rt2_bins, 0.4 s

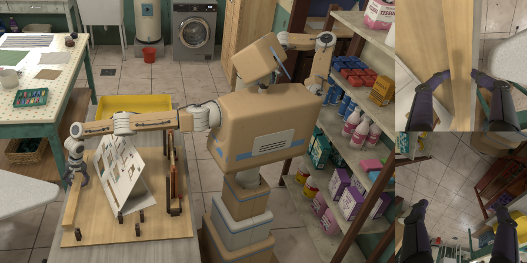R 423 -297 298, 19 6 -98, -26 97 0, 126, tips 0 -74 146, 0 74 147. L 209 797 67, 4 15 -99, 25 96 15, 33, tips 0 24 145, 0 -25 146. Base. Camera -923 695 1173, 73 -32 -61, -37 -93 4

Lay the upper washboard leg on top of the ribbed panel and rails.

0 128 128 128 128 128 128 0 128 128 128 128 128 128 131 127 141 131 130 128 218 128 128 128 128 128 128 128 128 128
